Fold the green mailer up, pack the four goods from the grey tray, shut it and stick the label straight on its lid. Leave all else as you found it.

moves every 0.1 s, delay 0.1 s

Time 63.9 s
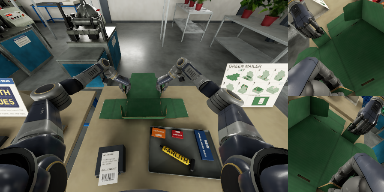C550 R535632373501600492400501501000t515536625i521550625m504552624r487551623l472551610e585578307 L469632371500600492400500495001t515464625i521449626m504448626r487448622l472446609e415571307 E500550

Rt504533484i497482491m501494498l501498499 Lt504468484i498518492m500508496r501506498
Rm500495498 Lm501507497r502507497l501502499
Lr501506497l501503499
Lt504469485r501506497
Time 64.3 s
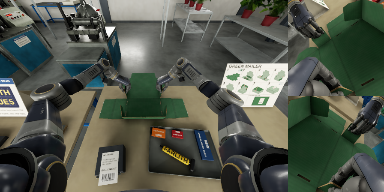C550 R535632373501600492400501501000t515537624i521549625m505550624r488550622l472549610e585578307 L469632371500600492400500495000t515463624i521451625m504449624r487449623l472450610e415571307 E500550

Ll500502499
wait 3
R501499498500501500500
R501498498
hold
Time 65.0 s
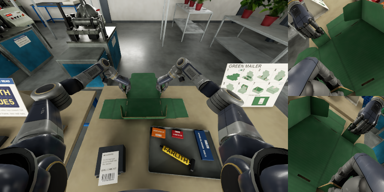C550 R535632372500600491400501501000t515537624i521549625m504550624r488550622l472549610e585579307 L469632371500600491400500495000t515463624i521451625m505450624r487450622l472451609e415571307 E500550

hold
hold
R499500495508501500500 L500500495508499501500e484497491
R499500490516501500500 L501500490516499501500e469497482
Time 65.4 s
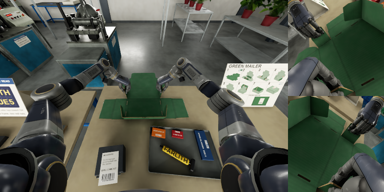C550 R535632372500600496400501501000t515537624i521549625m504550624r488550622l471549610e588580305 L469632371500600496400500495000t515463624i521451625m505450624r487449622l472451609e413570305 E500550

R499499485519500500500 L501500485519500500500e466500477
R499500484519500500500 L501501484520500500500
R500501485519500501500 L501502485520499500500m500505497r502507497l502502499
R500502486519500501500e523517469 L501503486519499500500
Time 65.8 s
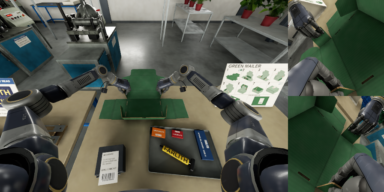C550 R535631368500598521400500501000t515537624i521549625m504550624r488550622l471549610e599585297 L469632367499598521400500495000t515463624i521451625m505449624r487449622l471451609e401569297 E500550

R500503485519500501500e520516469 L501504485519500500500
R500505484519500500500t505532485r501493496l502498499 L501506483519500500500
R500508482517500500500 L500509481517500500500
R500510482513500500500 L501511481513500500500
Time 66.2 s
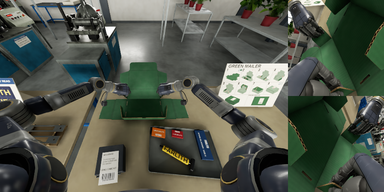C550 R535632363500588548400499501000t514537624i521549625m504550624r488550622l472549609e608592284 L469632363499588548400501495000t515463624i521451625m505450624r488450622l472451609e391571287 E500550

R500512483t506532485r501495497 L502513481e493501489
R500514484497500500500 L501515483497500500500e498502496
R500516486489501500500i498483492r501496498l499499500 L500517485489500500500t506469485i498515493m500504498r500506497l500501500e502504502
R500518488484501500500 L500519487484499500500e505506506
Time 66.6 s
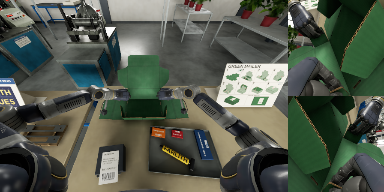C550 R535635358499584554400499501000t513537624i521548625m504550623r488550621l473549609e610598274 L469635357499584554400501496000t512463624i521452625m505450623r488450622l473451609e388571282 E500550

R501519491480501500500t509533485m500497499r501496498 L499520491480499499500t510468485i498514493m500503499l499501500e508507510
R502519495480501500500 L499519495480499499500
R503514504486501500500t511533484r500496498l498498499 L499515504486500500500
R504509512493502500500 L499510514t512468485r502507497l498503499
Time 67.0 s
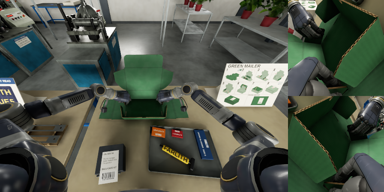C550 R534640354500595532400499501000t513537624i521548625m504550623r488550621l473550610e608595281 L470640354499595532400501496000t511463624i521452625m504450624r486449622l473449610e391573287 E500550

R504507516 L499507518
R505507517496502500500 L498507518497500500500
R505511512493500499500 L498511513493501500500r502506497l497502499
R504514507489499499500 L497514507489502500500
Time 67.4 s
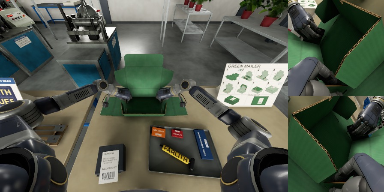C550 R535641360500596528400500500000t513537624i521548625m504550624r487551621l472551610e605594286 L471641360500596528400500499000t513463624i521451625m504450624r487450622l473450609e396575292 E500550

R504512503 L497512503
R504507501495501500500 L497507501496500500500t510470485i498517492r501505498l497502500
R504505500t510532485m501495498r501496499l497498499
hold
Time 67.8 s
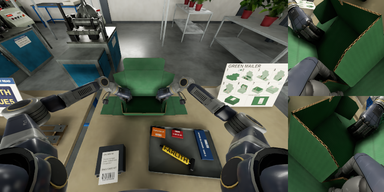C550 R535643360500597522400500499000t514537624i521549625m504550624r487551621l472551610e603594288 L471643360501598522400500501000t514462624i520450625m504449624r488450621l471450610e398576293 E500550

hold
R503506499t509526489i498486493m500497498r501496498 L498504500t505484494i500509496m500502499r500503499l500501499
R503506498t509521492i498488495m500498499l497498500 L498502500t500501500i501500500m500501500r500501500l501500500
R502507497t509518494i499490496r501497499e501499500 Lt500502500i500499500m500499500r500499500l500498500e501496502
R502507496t508515495i500491496m500499500r501498499 L498502500t500502500i500497500m500497500r500497500l500498500
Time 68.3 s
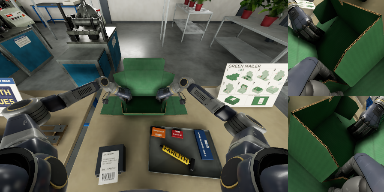C550 R535643359500597522400500499000t515538624i521550625m505551624r487551621l471551610e603594288 L471643359500598522400500501000t514463624i520450625m504449624r488449622l472449610e398576293 E500550

Rt507514496i500492497l499498499 Lt500502500i500496500m500496500r500496500l499496500
Rt505513496i499493497 Lt501507500i500487500m500491500r499486501l499490500
Rt505512496m499500500r500499499 Lt501515500i500475500m500488500r500485500l500474499
Ri499494498l500498500 Lt501512500i500479499m500484501r500484499l500483500
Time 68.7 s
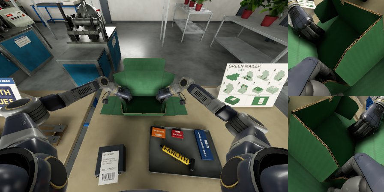C550 R535643359500598522400500500000t516537625i522549625m505551624r488551621l471551609e604593287 L470643359500598521400500500011t514469624i520444624m504442624r487439622l471441610e398575293 E500550

Rt504511497 Li501478499l501492499
Rr500501500 Li501486499r500495500l501498499
Rt504514496i498492497m500499500r499500500l501498499 L501497499
Rt505524490i498487494m501496498r500499500 L501477500i501501501m500499500
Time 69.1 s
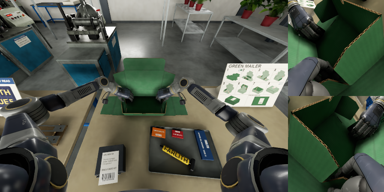C550 R535643358500598522400500500000t516536625i522549625m504552624r488552621l471551610e604593287 L470643359500598521400500500040t515479624i521419623m504428625r487427621l472426609e398575293 E500550

Rt506533485i497482492m501494497l501497499 L500455499500499500500i500508502
Rt506533484r501498499l501497499 L492447495500496499500i500509502e488471494
Ri494482491m500494497r501498499 L483452489499492497500e481473483
R502505498 L471466483497487494500i500503500e474486468
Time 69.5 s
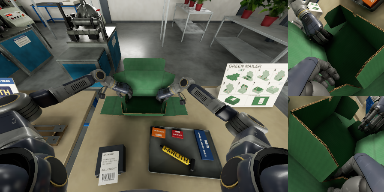C550 R535643358500598522400500500000t516537625i522549625m504550624r488551621l471550610e604593287 L467625358500598521400501496038t515479624i521426626m504428625r487427622l472425609e392564288 E500550

Rl502497499 L460481478496483493500e470497455
L455489475496480492500e472501449
L456491474496480492500e476500446
L456491475496480492500e481502444
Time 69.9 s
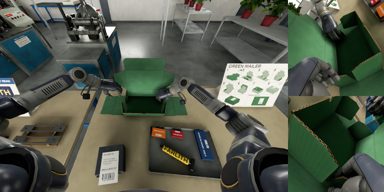C550 R535643358500598521400500500000t515537624i522549625m504550624r488551620l471550610e604593287 L453617349505598517404510473037t515479624i521427625m504428625r487427622l472425609e382563273 E500550

R502505499499500501500 L456492475496480492500e487502446
R504505499499500507500 L456496475497481491500e492506445
R505505499499500514500 L456504476498482491500e497513444
R507506499499500517500 L460521479501485491500e504528450
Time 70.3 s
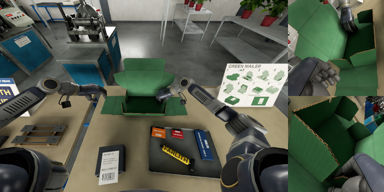C550 R535643358496598521400496499000t516538624i522549625m504550624r488551620l471550610e604594286 L434614339514598515419520445037t515479624i521427625m504428625r487427622l472425609e376564248 E500550

R507506499499499518500 L468533485504490492500e510540460
R506507499499499518500t506531485i497480490r500498499l503496498 L482525492504495495500e509530478
R506508499498500518500
R506508499498500518500
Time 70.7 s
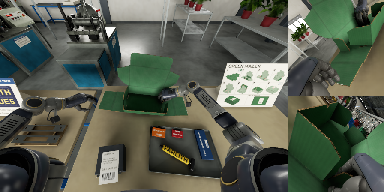C550 R536643359471593521404471497000t516538624i522550626m503551624r488552621l471551610e603602281 L420624333522595522432531434037t515479624i521427625m504428625r487427622l472425609e379578231 E500550

R505509500499499518500
R505509500499500519500t506530486m501492496l504494498
R504510499499500517500
R502509499499500511500
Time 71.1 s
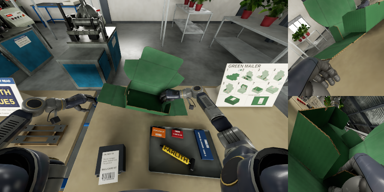C550 R537642359447583520415447496000t515539624i521551626m503551624r488552621l471552610e598608279 L420624333522595522431531434037t515479624i521427625m504428625r487427622l472425609e379577231 E500550

hold
Rt505528487i498477489
hold
L501502501501500499500t500497500i500504500m500504500r500504500l500505500
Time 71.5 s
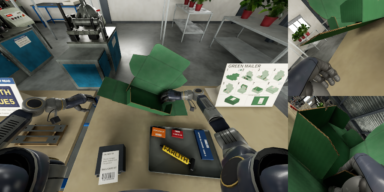C550 R538642359440577520421439496000t515540624i521551626m503551624r488552621l471552610e596609279 L420624333522595522431531434037t515479624i521427625m504428625r487427622l472425609e379577231 E500550

L507512509505501494500t500496500i500505500m500505500r500505500l500506500
L514522517509503489500t500500501i500499500m500499500r500499500l500499500
L519520520510506487500t500502500i500497500
Rm502491495 L521511518510509487500
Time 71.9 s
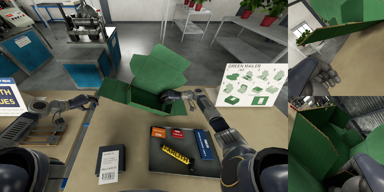C550 R538642359440577520421439496000t515539624i521551626m503551624r488552621l471552610e596609279 L424630338533590529434544440033t515477624i521430625m504430625r487429622l472427609e384593235 E500550

L521501516509511488500t500501500e513524524
L521493514508513489500e509514529
L521490514507514490500e507509532
R499508499498500499500 L520490513506513490500e507508532
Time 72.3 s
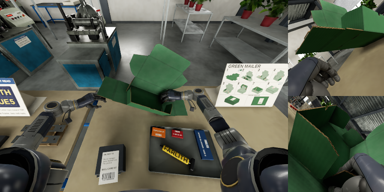C550 R538643359440577520421439496000t516539624i521551626m505551624r488552621l472552610e596609279 L433630344552579533434561456036t515479624i521428625m504427625r487427622l472425609e388600243 E500550

R497508499498501493500e504497500 L512494508504508494500e505504520
R496507499499501486500e508493500
R495507498499501483500e509491501 L500499500
R496507498499501482500e509489504
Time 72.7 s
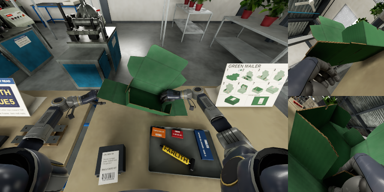C550 R537643359449583520415448497000t516540624i521551626m506551624r488552621l472551610e599607279 L438627348562572530435569468036t515479624i521428625m504427625r487427622l472425609e390602252 E500550

R496507499499501482500 L501499500500500500500
R496506499499502482500
R496506498499502481500
R496507499500501481500l501500500
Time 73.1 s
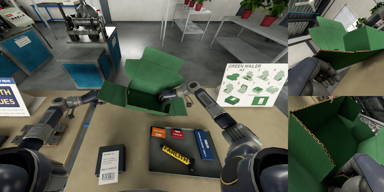C550 R536643359473594521404472499000t516539624i521551626m506550624r488550620l474547609e603602281 L439627348563572530435569468036t515479624i521428625m504427625r487427622l472425609e390602252 E500550

R496508499499500481500i498480491l499501500e501480517
R496510498499500481500e499478520 L502500499t500504500i500496500m500496500r500496500l500496500
R497513498499500481500 L507500499500503499500t500512500i500488500m499488500r500488500l500488501
R498516499499500481500t503534484m499496498 L513498499501505498500t500518500i500483500m499477499r500486500l500484499
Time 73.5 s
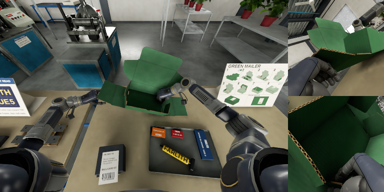C550 R535643359498598521400498500000t516537625i521549625m505549623r488550620l474547608e604593288 L439627348563572530435569468037t515479624i521427625m504428625r487426622l472424609e390602252 E500550

R500517499499500487500 L517497499501506498500m500477499r500487500
L519498498501506498500t500500499i500498500m500492500r500501500l500502500
R502517498 L522499496501506498500t500503500i501489500m501490499r500496500l501500500e502501507
L525500495501506499500t500511500i502476499m501481498r500488500l500493498
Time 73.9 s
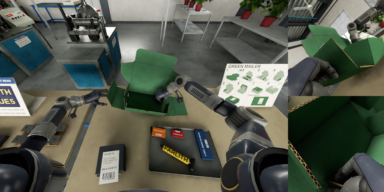C550 R535642360511597520401511500000t516537624i521550626m504549623r488550620l473548608e604588293 L445627347567569526436572474060t515493624i519423625m503412625r487414622l472412609e393603256 E500550

L526500495500505500500t501517500i503463497m501470497r500480500l500486494
L526501495500504501500t500514498i503464494m501479498l499488495
L519498495i502483494m500498501r500493499l499493496
L515496495500501501500t500503499i501492496m500508503
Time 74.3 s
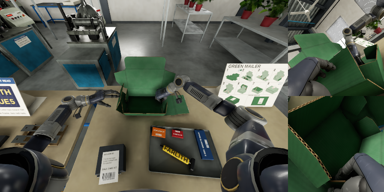C550 R534643359513597521401513500000t515536625i520548625m504548623r488550620l473548608e603588293 L452626345569568523435573478096t515510624i522390623m504385622r487395622l473401605e393604256 E500550

R505514499499499497500 L509498497499500501500i500501500m500509503
L505500499i499505502m500507502
L502500500500500501500i499507503m500505501
Li499504502m501504501
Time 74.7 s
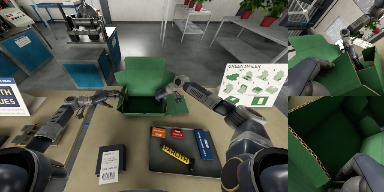C550 R534643359514597521401514500000t515536625i520548625m504548623r488550620l473548608e603587294 L457626344569569522435572478096t515512623i522390622m504392625r487393621l472399604e394605255 E500550

Li500502501m501503500
hold
Lm501501500
Li500502501
Lm500499500
hold
Lm500498500
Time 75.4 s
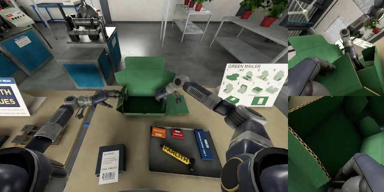C550 R534643359514597521401515500000t515536625i520548625m504548623r488550620l473548608e603587294 L456625344569569522434572479096t515512623i521394624m504395626r487393621l472399604e393605255 E500550

hold
Lm500498500
Lm500498500
L502500501
L503500505
L504500509500499500500
L505500511500498500500e499497508
L504499512500498501500
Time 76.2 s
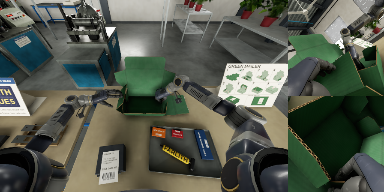C550 R534643359514597521401515500000t515536625i520548625m504548623r488550620l473548608e603587294 L457625346569569522435572478096t515512623i521395624m504393626r487393621l472399604e394605257 E500550

L504499512500498501500
L504500511
L503500507500499500500
Lm500501500
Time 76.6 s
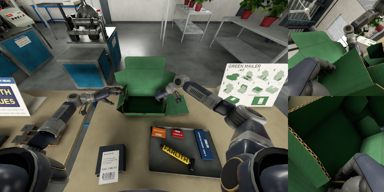C550 R534643359514597521401515500000t515536625i520548625m504548623r488550620l473548608e603587294 L458625350568569524435572477096t515512623i521395624m504393626r487393621l472399604e394604261 E500550

L502500500
hold
hold
Li500499500
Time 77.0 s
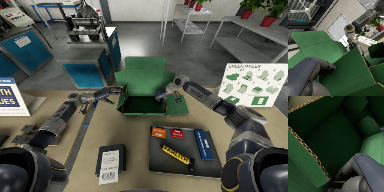C550 R534643359514597521401515500000t515536625i520548625m504548623r488550620l473548608e603587294 L458625351568569525435572476096t515512623i521395624m504394626r487393621l472399604e394604261 E500550

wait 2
L503501497498492500500t500499501i500501500m500501500r500501500
L505501493497483499500t500499500i500499500m500500499r501500500
L506501491497480498500e504513459
L506501492498480498500t500496501i500501500m500503500r500503500l500499500e506510462
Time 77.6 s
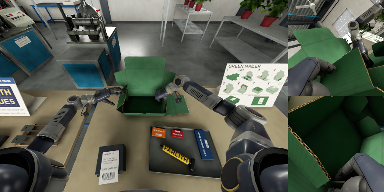C550 R534643359514597521401515500000t515536625i520548625m504548623r488550620l473548608e603587294 L459625350565569531439572467096t515512623i521397625m504395625r487394621l472399604e395607253 E500550

L507501493498480497500t500493503i500502501m500502501
L508501495498481497500t500489503i500505501m500503501
L510501496498481496500t499500500i500499500m500501500
L510501497499482496500t500501499i500502500m500503500r500504500l500501501
